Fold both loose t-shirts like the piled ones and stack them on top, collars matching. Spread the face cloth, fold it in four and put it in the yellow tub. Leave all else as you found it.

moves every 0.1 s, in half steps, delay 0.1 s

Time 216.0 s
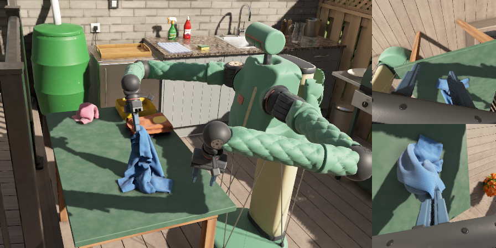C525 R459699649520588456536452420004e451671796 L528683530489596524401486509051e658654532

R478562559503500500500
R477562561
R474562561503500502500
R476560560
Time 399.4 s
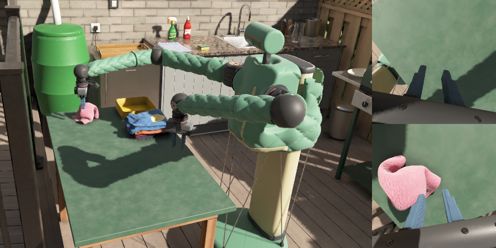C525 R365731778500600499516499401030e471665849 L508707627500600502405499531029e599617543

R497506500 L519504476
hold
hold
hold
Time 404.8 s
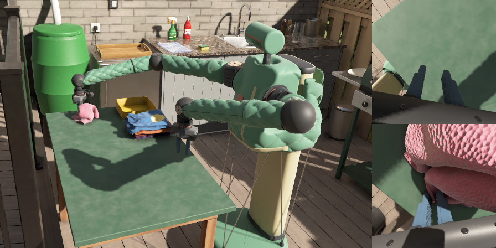C525 R352757811500600500490500401011e471674849 L512708621500600500406500535029e604619541

R503502492501500498495
R503502492
R502500494
R502502497
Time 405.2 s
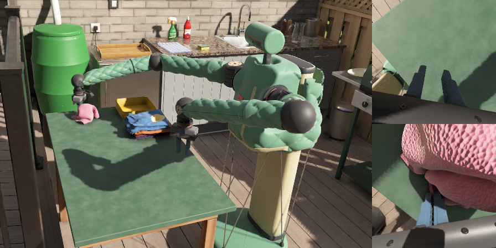C525 R352757810500600500490500401003e471674848 L512708621500600500406500535029e604619541

hold
hold
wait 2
R504478498
R505460497
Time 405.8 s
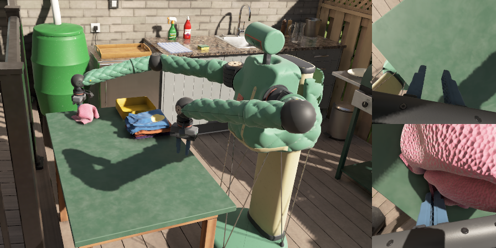C525 R352757810500600500490500401003e471674848 L512708621500600500406500535029e604619541

R507448498
R508444496
R508442496
R507448495
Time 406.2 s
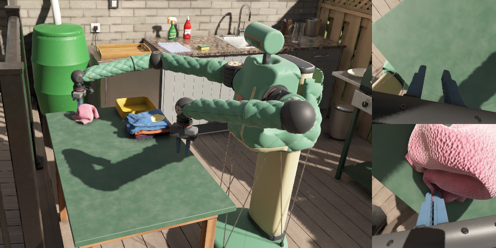C525 R353749809500600500490500401003e472671850 L512708621500600500406500535029e605619541

R504466498
hold
R503496500
hold
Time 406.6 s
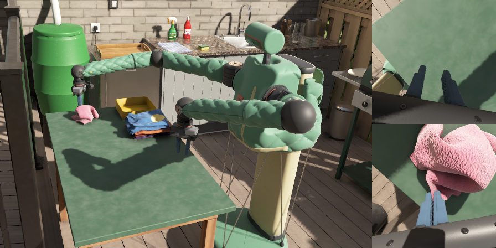C525 R353742809500600500490500401003e472669851 L512708621500600500406500535029e604619541

hold
hold
R504492498
R504472495499502502500
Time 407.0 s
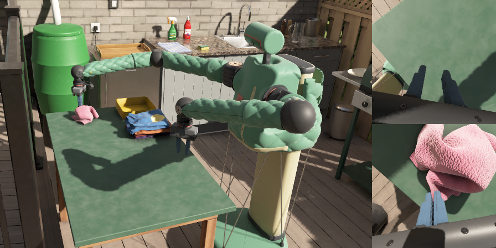C525 R353742809500600500490500401003e472669851 L512708621500600500406500535029e605619541

R506446492499506502500
R509420489500510500500
R508404483500512500500
R510398477500512500500
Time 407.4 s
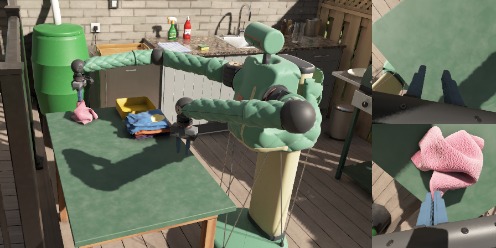C525 R354731807500600500485500401003e473666852 L512708621500600500406500535029e605619541

R511396476500514500500e486468482
R514398476500516500500e485464480
R514398473500516500500
R515398471500518500500
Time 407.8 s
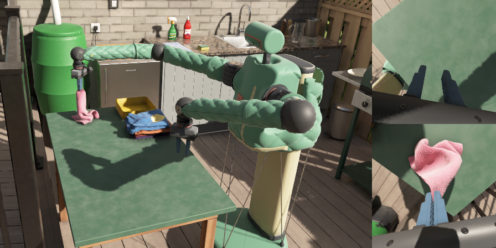C525 R356711802499600500475500403003e474659853 L512708621500600500406500535029e604619541

R516396467500518500500
R519400464500518500500
R520404462500518500500
R522406459498520499500
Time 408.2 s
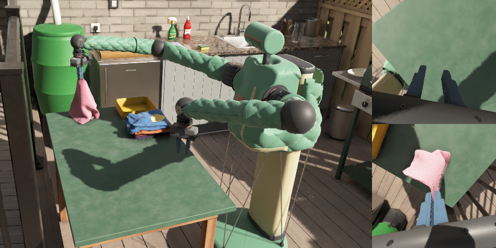C525 R359691796499600500463499407003e473653851 L512708621500600500406500535029e605619541

R525412456498520499500
R527414450500518500500e480466467
R531418445501518498500e482466465
R536420439501518498500e485466465
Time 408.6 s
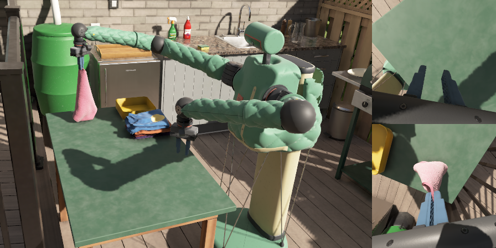C525 R363673786500600500451499413003e472646849 L512708621500600500406500535029e604619541

R539422434500518500500
R544422428500518500500
R546430426500518500500
R547442425500518500500
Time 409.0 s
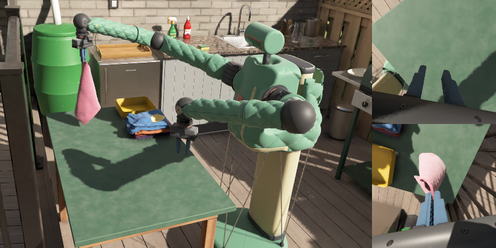C525 R371658773500600500440500420002e471640845 L512708621500600500406500535029e604619541

R548454423500518500500
R551464423498518499500
R552474421498516499500
R552480419500514500500e489472466
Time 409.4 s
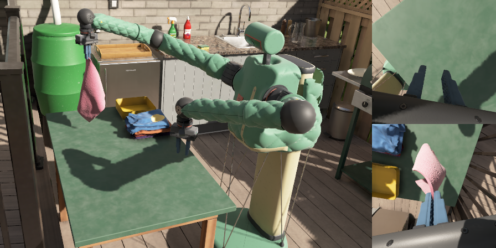C525 R381650757500600500430500428002e469636840 L512708621500600500406500535029e604619541

R553482417500514500500e492460465
R559480416500514500500e490468464
R560484415500514500500e484482459
R560488415500514500500e480488454
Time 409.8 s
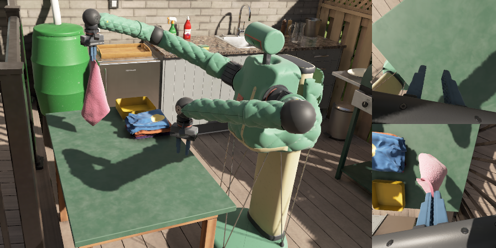C525 R392647740500600500424500435002e469630836 L512708621500600500406500535029e604619541

R560490415498512499500e480488454
R561492416498512499500
R565490418500514500500
R568494421500512500500
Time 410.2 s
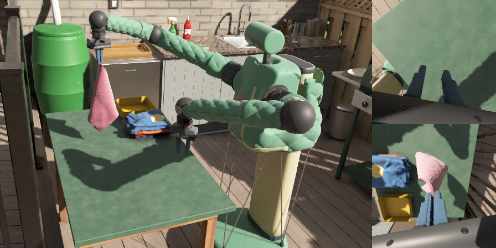C525 R404645723500600500418500442002e466626829 L512708621500600500406500535029e604619541

R569494422500510500500
R567496428498510499500e486486453
R570496428498510499500
R574496429498508499500
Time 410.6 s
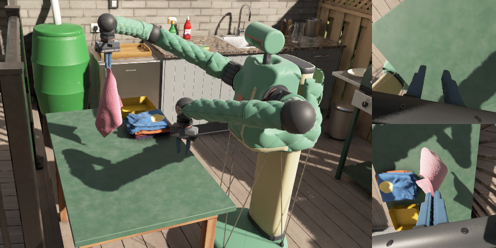C525 R418645708500600500414500449002e464624822 L512708621500600500406500535029e604619541

R575496432500508500500
R576496436500508500500e489486453
R578496437500508500500e490484451
R574496442498508499500e490486451
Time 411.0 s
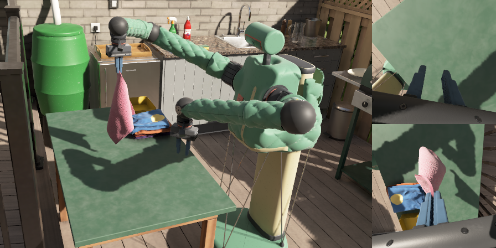C525 R433645694500600500411500454002e463620814 L512708621500600500406500535029e604619541

R569498448498508499500
R557498461500506500500
R538498474500504500500
R520498488
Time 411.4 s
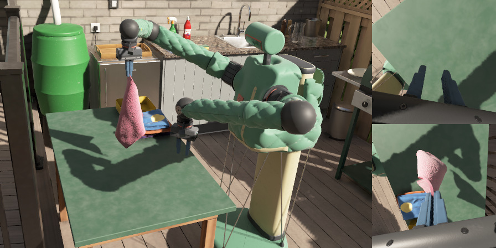C525 R446645684500600500409500458002e462617807 L513708621500600500406500535029e604619541

R508498499
hold
hold
hold
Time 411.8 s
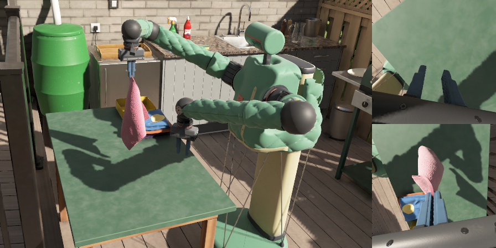C525 R448645683500600500409500458002e462616806 L512708621500600500406500535029e604619541

hold
R500498503
R499500504
hold
